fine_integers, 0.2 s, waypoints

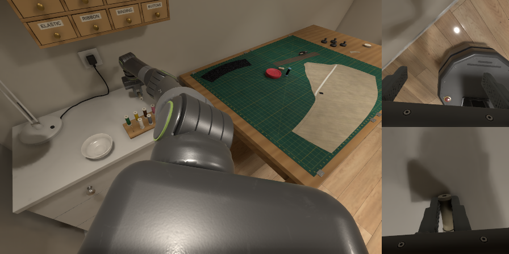R 479 -745 880, 9 -16 -98, -82 -57 2, 17. L 325 234 701, 0 0 -100, 0 -100 0, 110. Camera 69 -79 1464, 11 -63 -77, -98 -18 0
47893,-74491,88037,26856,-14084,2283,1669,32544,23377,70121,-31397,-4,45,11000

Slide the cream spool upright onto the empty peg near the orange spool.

47285,-74312,90648,25654,-13789,2958,0,32510,23377,70138,-31406,-2,16,11000
